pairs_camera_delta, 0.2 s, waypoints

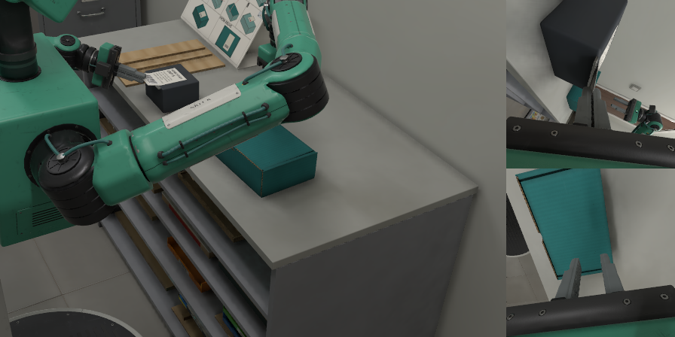R 64 -176 1656, -4 82 57, 84 -28 47, 28. L -301 -244 1925, 94 33 1, 31 -86 -41, 1. Base. Camera 1777, 5 -82 -57

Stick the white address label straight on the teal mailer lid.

R: position x=+0 y=-1 z=+0 rotation rx=-0.1 ry=-0.1 rz=+0.1 | L: position x=-1 y=+0 z=-1 rotation rx=-0.2 ry=-0.3 rz=+0.1 grip=-1 | base forward=+0 left=+0 turn_left=+0.0
